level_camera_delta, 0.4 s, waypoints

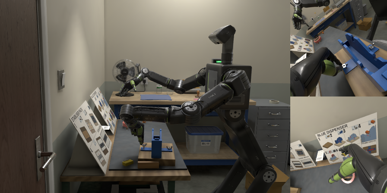R -119 290 1882, -7 59 -80, -95 22 24, 96, tips 15 -12 123, 21 106 124, 4 106 125, -13 107 122, -28 104 102. L -11 468 1339, 16 98 7, -21 11 -97, 0, tips 15 -38 124, 17 -52 126, 7 -44 67, -10 -41 59, -21 -41 54. Base. Camera 556, 0 17 99, 100 -2 0

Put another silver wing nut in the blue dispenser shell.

R500500500499500500500t500500500 L500508501t501493498i501506498m500500500r500500500l501501501 B500500500
